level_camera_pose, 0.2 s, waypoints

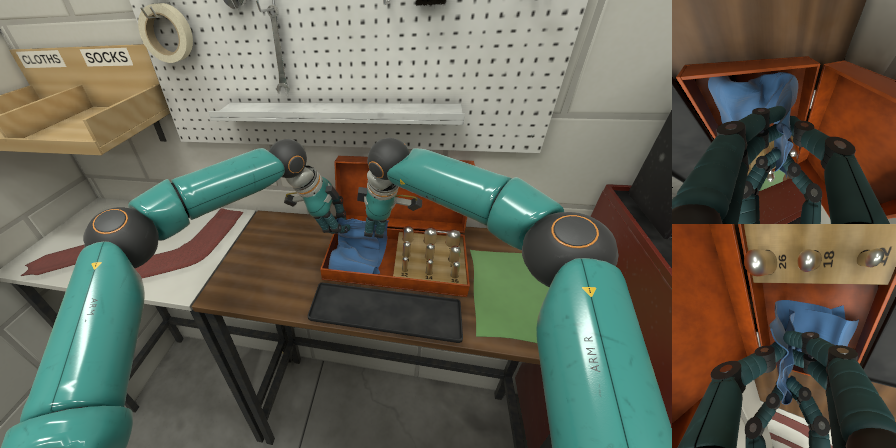R 54 493 631, -7 92 39, -20 37 -91, 0, tips 0 -5 143, 12 8 145, -12 9 145. L -21 494 648, 39 88 27, 21 -37 91, 0, tips 0 8 146, 12 -6 148, -12 -7 148. Base. Camera 596, -4 61 79, 100 7 0
R514623408493592539480537409000t500500500i500500500m500500500 L495624412539588527521463591000t500500500i500500500m500500500 B500500500

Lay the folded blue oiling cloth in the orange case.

R513627404492593535480533408000t500513493i500488495m500490496 L493627408538590523521468592000t500478488i500518491m500519491
